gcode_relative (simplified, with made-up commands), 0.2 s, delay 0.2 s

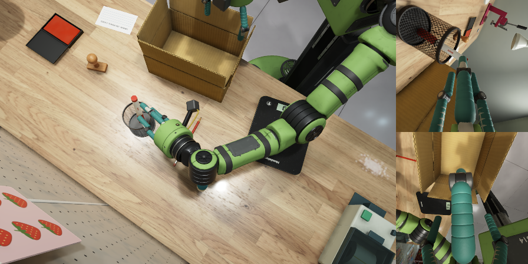R 409 53 280, 0 0 -100, 0 -100 0, 102. L 673 167 146, 38 -85 -37, 80 10 59, 33. Camera 633 440 897, -9 -23 -97, -95 32 1

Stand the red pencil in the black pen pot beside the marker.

T2 G91 G1 X-4.8 Y9.3 Z-8.1 A7.3 B1.6 C-2.7 S33.0
